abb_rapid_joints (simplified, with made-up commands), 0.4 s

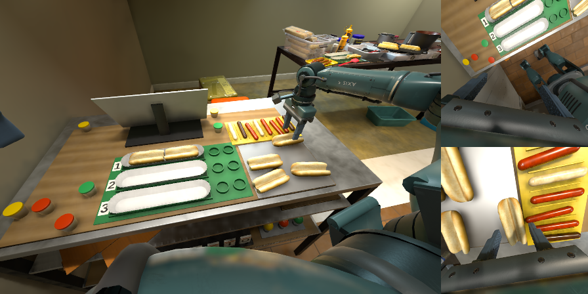R joints 99 71 -109 83 -85 80 -70, 459 -480 70, -1 1 -100, 99 -17 -1, 58. L joints 125 38 -82 104 -54 109 21, 351 140 374, 0 -1 -100, -80 -60 1, 110. Torso joints 404. Base. Head -24 44. Camera 104 -33 476, 66 -29 -70, -41 -91 0
T_ROB_R: MoveAbsJ [98.8,71.3,-109.1,82.8,-85.4,80.1,-69.6], v10, fine, tool0;
T_ROB_R: g_MoveTo 58.1;
T_ROB_L: MoveAbsJ [124.7,38.2,-81.9,103.7,-54.3,109.5,20.9], v10, fine, tool0;
T_ROB_L: g_MoveTo 110.0;
Set_torso [404.5];
Set_base [0.0,0.0,0.0];
Set_head [-24.0,44.1];

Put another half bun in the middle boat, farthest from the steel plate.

T_ROB_R: MoveAbsJ [98.5,71.3,-109.2,83.2,-85.6,79.7,-69.1], v10, fine, tool0;
Set_base [-0.1,-0.2,0.0];
